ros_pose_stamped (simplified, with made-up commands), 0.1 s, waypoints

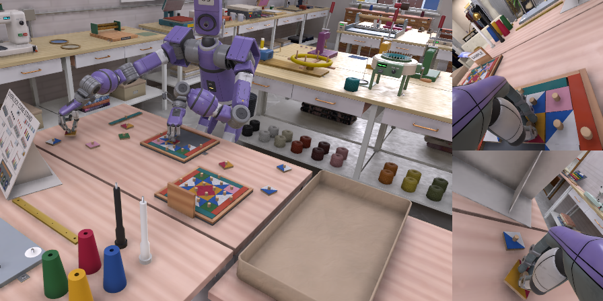R 704 -355 39, 0 0 -100, 77 -64 0, 5, tips 15 37 125, 24 55 126, 6 57 125, -10 41 65. L 509 65 32, 1 1 -100, -94 -34 -1, 5, tips 15 -35 124, 24 -55 126, 6 -57 126, -10 -40 65. Base. Camera 1781 924 777, -81 -37 -46, -45 89 7
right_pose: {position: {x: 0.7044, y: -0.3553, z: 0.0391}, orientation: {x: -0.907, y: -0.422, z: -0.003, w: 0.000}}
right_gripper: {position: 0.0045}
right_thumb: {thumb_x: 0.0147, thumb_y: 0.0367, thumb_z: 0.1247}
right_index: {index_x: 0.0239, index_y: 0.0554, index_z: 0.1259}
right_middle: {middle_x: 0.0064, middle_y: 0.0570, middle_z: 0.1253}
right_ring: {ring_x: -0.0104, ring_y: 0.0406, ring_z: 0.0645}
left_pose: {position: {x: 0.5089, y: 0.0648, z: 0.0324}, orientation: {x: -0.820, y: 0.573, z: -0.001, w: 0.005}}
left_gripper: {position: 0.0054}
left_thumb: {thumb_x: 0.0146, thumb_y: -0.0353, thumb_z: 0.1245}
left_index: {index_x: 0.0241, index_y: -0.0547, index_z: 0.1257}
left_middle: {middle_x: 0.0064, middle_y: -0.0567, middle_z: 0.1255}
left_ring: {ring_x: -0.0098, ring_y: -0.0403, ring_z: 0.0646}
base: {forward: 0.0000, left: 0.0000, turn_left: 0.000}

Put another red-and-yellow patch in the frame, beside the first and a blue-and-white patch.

right_pose: {position: {x: 0.7019, y: -0.3504, z: 0.0529}, orientation: {x: -0.905, y: -0.426, z: 0.000, w: 0.000}}
right_gripper: {position: 0.0000}
right_thumb: {thumb_x: 0.0149, thumb_y: 0.0393, thumb_z: 0.1241}
right_index: {index_x: 0.0234, index_y: 0.0535, index_z: 0.1253}
right_middle: {middle_x: 0.0064, middle_y: 0.0568, middle_z: 0.1250}
right_ring: {ring_x: -0.0104, ring_y: 0.0406, ring_z: 0.0654}
left_pose: {position: {x: 0.5088, y: 0.0649, z: 0.0332}, orientation: {x: -0.817, y: 0.577, z: -0.001, w: 0.005}}
left_gripper: {position: 0.0062}
left_thumb: {thumb_x: 0.0146, thumb_y: -0.0349, thumb_z: 0.1243}
left_index: {index_x: 0.0239, index_y: -0.0557, index_z: 0.1255}
left_middle: {middle_x: 0.0064, middle_y: -0.0568, middle_z: 0.1248}
left_ring: {ring_x: -0.0098, ring_y: -0.0403, ring_z: 0.0649}
base: {forward: -0.0004, left: -0.0002, turn_left: 0.000}
